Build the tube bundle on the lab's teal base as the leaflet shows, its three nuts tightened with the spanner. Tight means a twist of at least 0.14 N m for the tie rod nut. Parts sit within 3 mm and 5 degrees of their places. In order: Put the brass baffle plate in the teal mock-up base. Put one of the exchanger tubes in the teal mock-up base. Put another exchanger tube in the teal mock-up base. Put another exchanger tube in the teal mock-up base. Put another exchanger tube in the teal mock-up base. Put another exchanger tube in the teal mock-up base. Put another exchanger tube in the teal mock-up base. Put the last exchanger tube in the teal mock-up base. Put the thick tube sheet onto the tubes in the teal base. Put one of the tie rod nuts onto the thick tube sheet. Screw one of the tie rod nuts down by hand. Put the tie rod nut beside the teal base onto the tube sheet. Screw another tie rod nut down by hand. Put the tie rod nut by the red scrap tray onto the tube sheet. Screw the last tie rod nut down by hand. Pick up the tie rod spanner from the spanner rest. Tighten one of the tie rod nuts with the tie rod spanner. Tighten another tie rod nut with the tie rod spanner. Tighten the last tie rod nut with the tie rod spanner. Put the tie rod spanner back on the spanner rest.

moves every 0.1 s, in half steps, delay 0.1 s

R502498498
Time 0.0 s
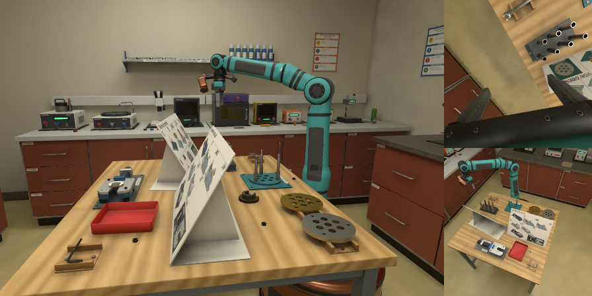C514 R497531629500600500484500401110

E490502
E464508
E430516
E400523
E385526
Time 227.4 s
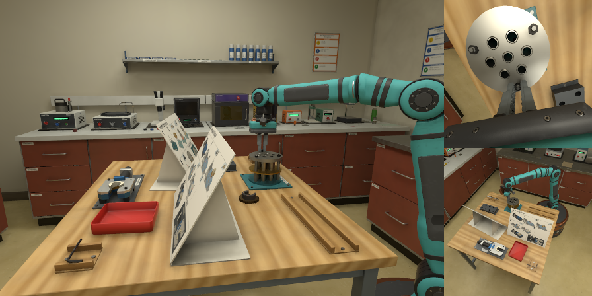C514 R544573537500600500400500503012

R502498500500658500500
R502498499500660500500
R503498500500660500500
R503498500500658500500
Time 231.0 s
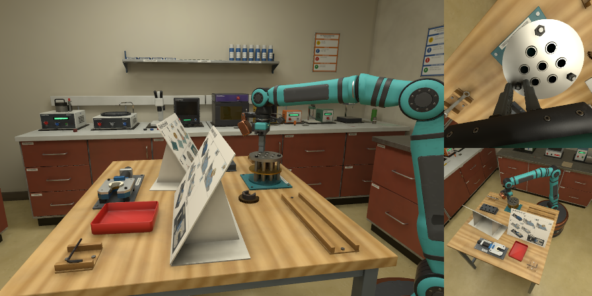C514 R544573537500600500476500403021

R502498498500370500500
R502496498500414500479
hold
hold
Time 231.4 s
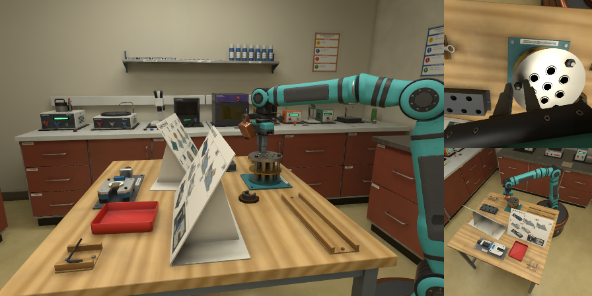C514 R544573537500600500546500411020

hold
hold
R503496499500528500500
R503496499500572500500
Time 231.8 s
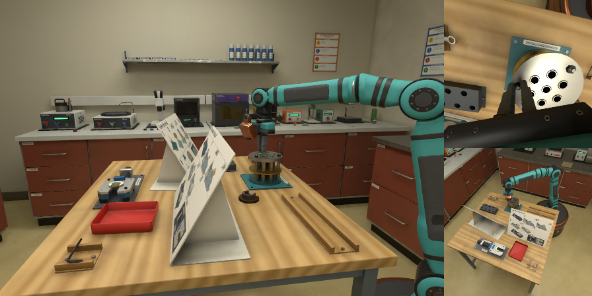C514 R544573537500600500552500415012

R503498499500614500500
R503498499500638500500
R502498499500650500500
R502498498502652500500
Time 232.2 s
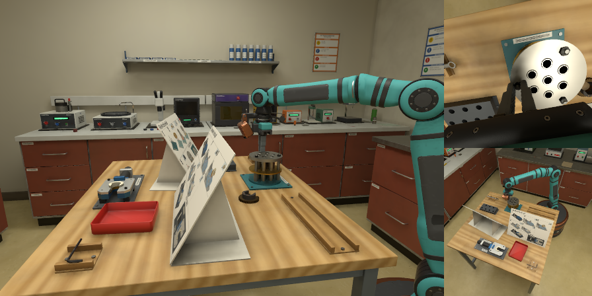C514 R544573537500600499500499400012

R502498500502654500500
R502498499502654499500
R504498498502654499500
R502498499500654500500
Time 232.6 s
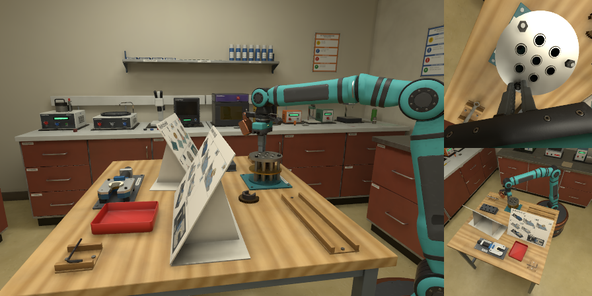C514 R544573537500600500428500431012

R501498498500654500500
R503496499500654500500
R502496499500654500500
R502496498502654500500
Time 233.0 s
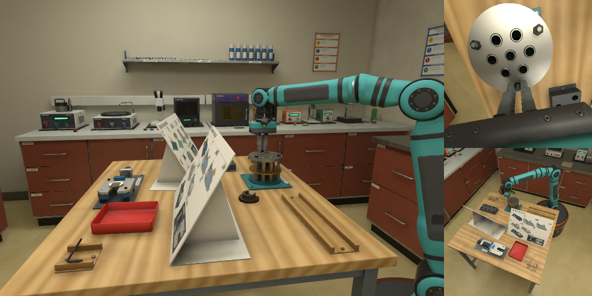C514 R544573537500600499400500505012

R502498498502654500500
R501498497500654500500
R501498497500654500500
R501498499500654500500
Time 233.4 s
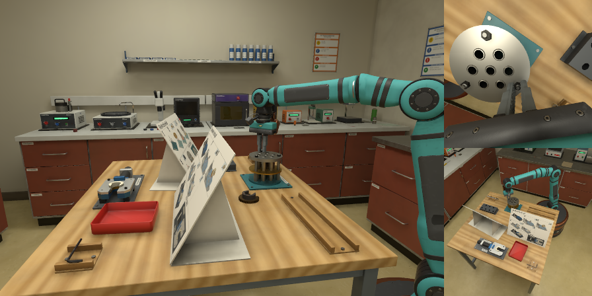C514 R544573537500600500434500575012

R501498498500654500500
R501498498500652500500
R500498498500618500500
R500496500500574500500
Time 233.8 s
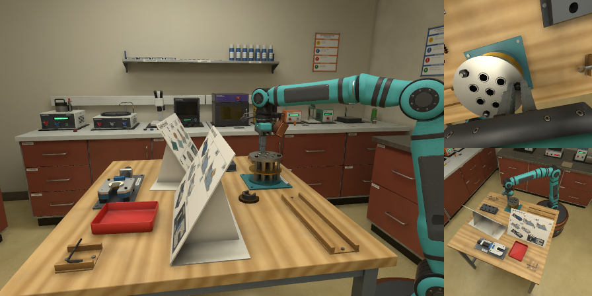C514 R544573537500600500499500600012

hold
hold
hold
R500496500501500502500
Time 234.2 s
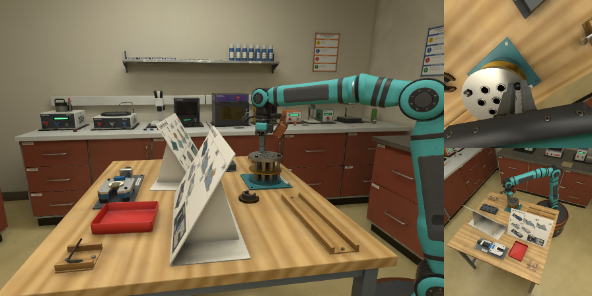C514 R544573537501600500531500595012

hold
R500496500501498502510
R500496500501498502509
hold
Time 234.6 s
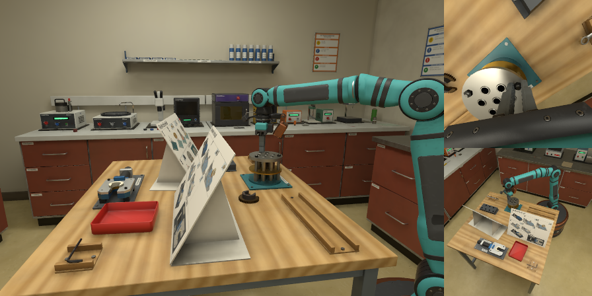C514 R544573537501600500531500595022

hold
hold
R503482503
R503466510500498500500
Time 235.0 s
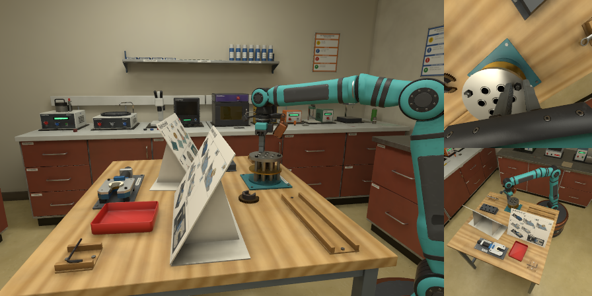C514 R544573537500600500530500595021

R504464518500472500500
R503474524500436500500
R503492532500406500500
R504502540500390500503
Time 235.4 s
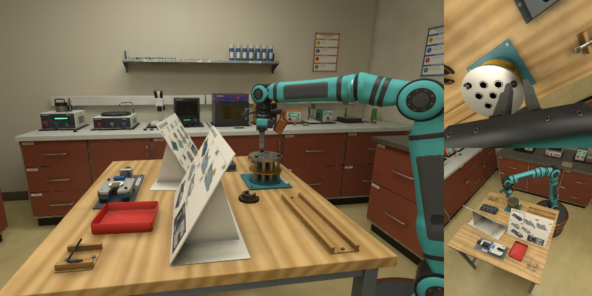C514 R544569540500600500514500599021

R505508546500384500500
R506510549498382500500
R505510548498382500500
R504510549498382499500
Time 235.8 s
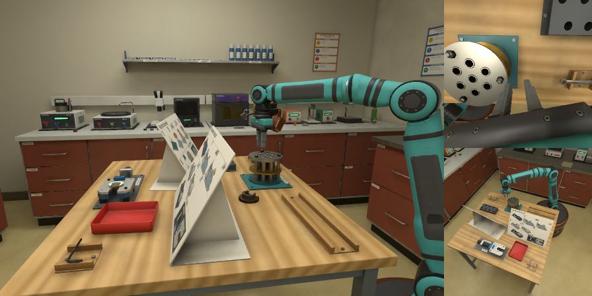C514 R545571547500600499455501589024

R505510550500382500500
R506510549500382500500
R505512551498382501500
R505510549498382501500
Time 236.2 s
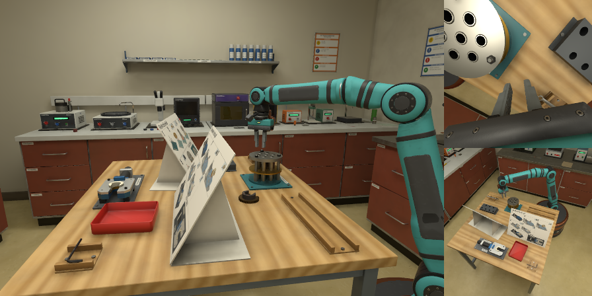C514 R545573555501600499411502546024

R506510550499382503500
R505512550499382502503
R505510550498382502500
R505510550500382502500
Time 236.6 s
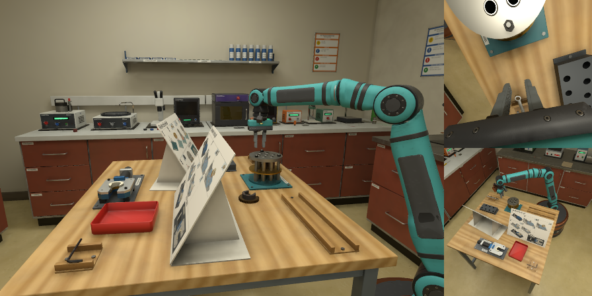C514 R545575564501600498402501479027

R505512550500382502500
R504510551499380502500
R504510549499380502500
R504510549499380502500
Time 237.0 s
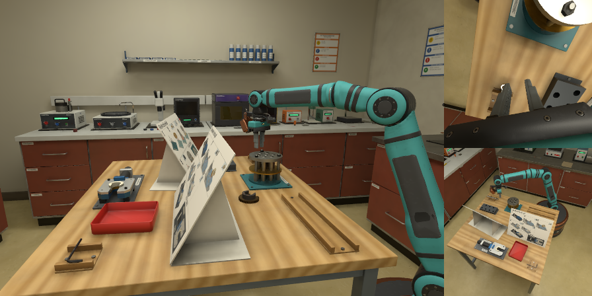C514 R546577571501600499428500431027

R504512550499382501500
R506510551499382503503
R505510550499382503500
R505512550499382502500
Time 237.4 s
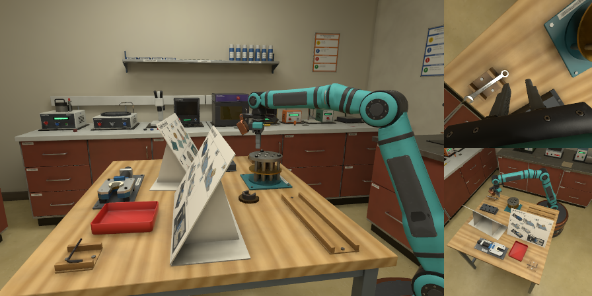C514 R546579579501600499489499401030

R503510550498382502500
R505510548500382502500
R504510550500382502500
R505510549499382502500
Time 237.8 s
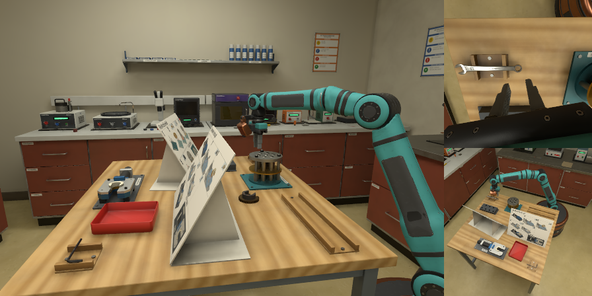C514 R546581587501600499549499413030

R505510549499382502500
R504512549502382501500
R504510545501382501500
R505508540501382502500
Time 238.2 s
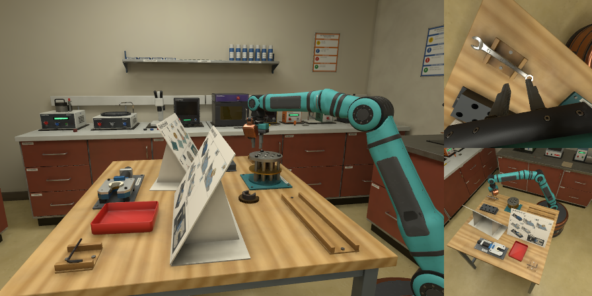C514 R547583595500600499591499458030

R502510534500396500500
R502514529500414500500
R503530524502442500500
R502546520
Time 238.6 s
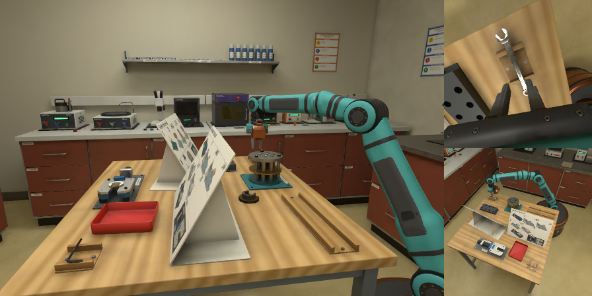C514 R547586600500600500600500506030

R503544514
R503530508
hold
hold
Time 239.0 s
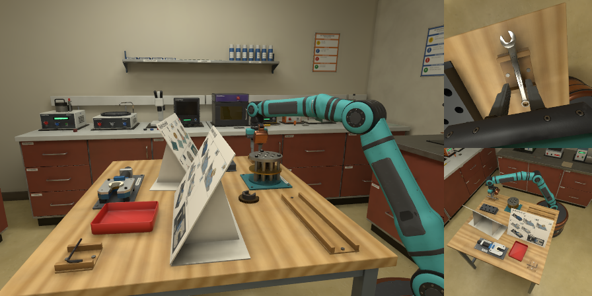C514 R547592602500600500599500512030

hold
R504516499
R508534499500498502500
R508544499
R506538499
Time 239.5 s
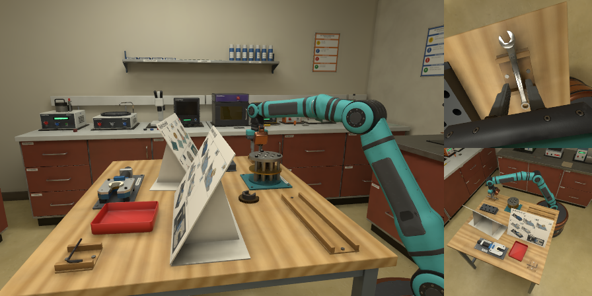C514 R547594602500600500599500512030

R504524499500500500500
hold
hold
hold
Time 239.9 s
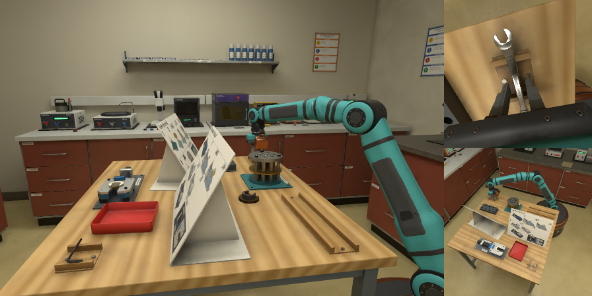C514 R548599602500600500599500513030

hold
R502496498500500500470
hold
hold
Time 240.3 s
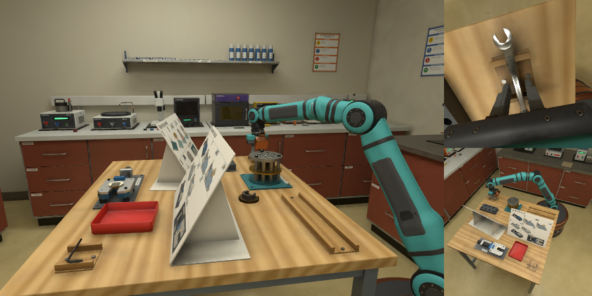C514 R548599602500600500599500513017

hold
R502492498
R502470498
R502440498
R502404498
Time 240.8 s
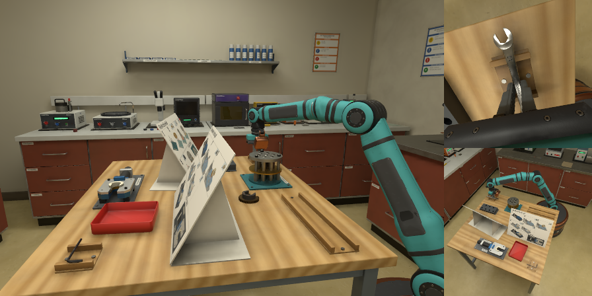C514 R548598602500600500599500513012

R501376496
R502362486
R502362472500502500500
R504388456498514500500
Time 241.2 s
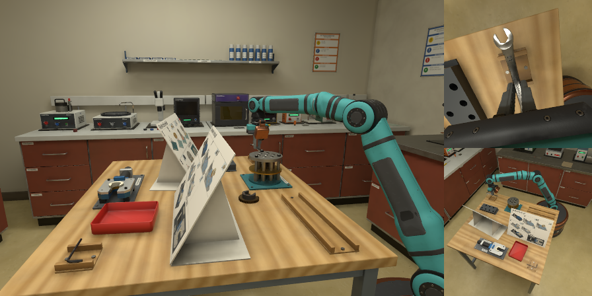C514 R548583601500600500599500513012

R505418444496530498500
R504450434496550498500
R503470426498564498500
R503484412500572498500
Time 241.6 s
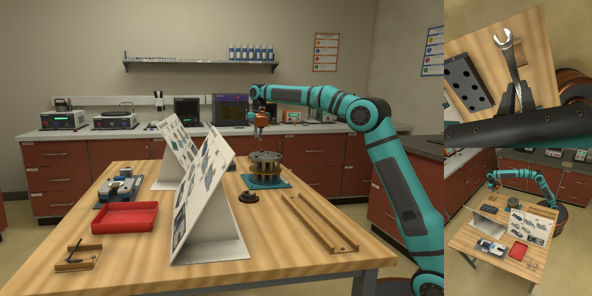C514 R548568593501600499600499497012

R504490401500576496500
R507494391499578496500
R505496386499578496500
R505496384501578497500
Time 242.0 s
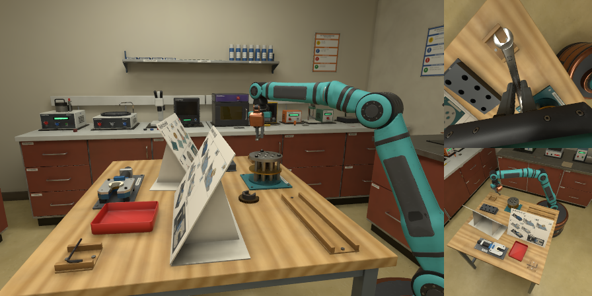C514 R548567581502600498593497463012

R506496382501578497500
R505496381502578499500
R507496383502578499500
R506496383501578499500
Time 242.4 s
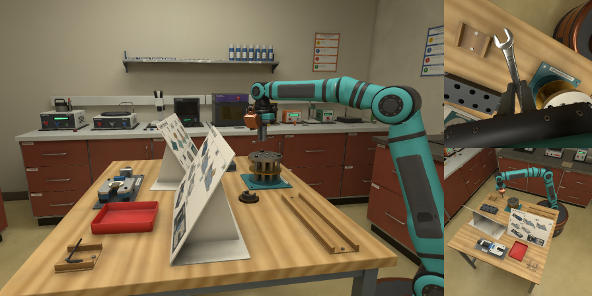C514 R549567563503600498570496429012

R505496381503580500500
R504496379503580499500
R505496379503580499500
R504496380504578501500
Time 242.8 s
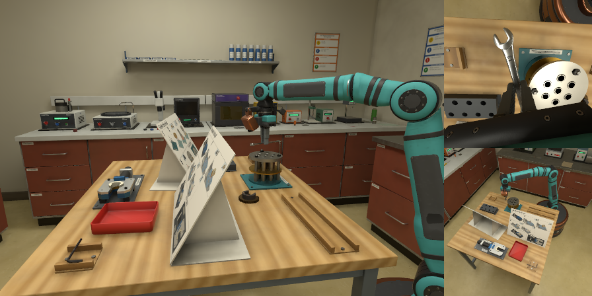C514 R549567545503600498535497406012

R504496379504578501500
R504496377504578503500
R504496378504578502500
R503496382502580504500
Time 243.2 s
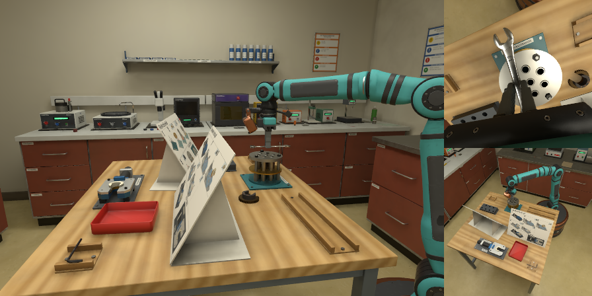C514 R549567525502600499489499401012

R504498388503576504500
R505508412501558502500
R504518438501536502500
R501518466
